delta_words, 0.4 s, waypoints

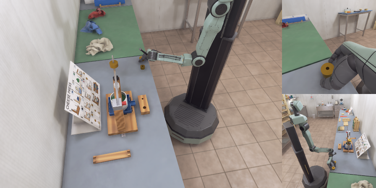R -18 1099 1374, -55 78 30, 48 0 88, 38, tips 20 17 149, 19 96 150, 8 53 90, -13 48 80. Base. Camera 1969, -2 75 66, 100 3 0

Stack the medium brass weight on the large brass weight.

R right 0 tipaway 0 close 10t500507500i500492500m500500500r500500499 B500500500
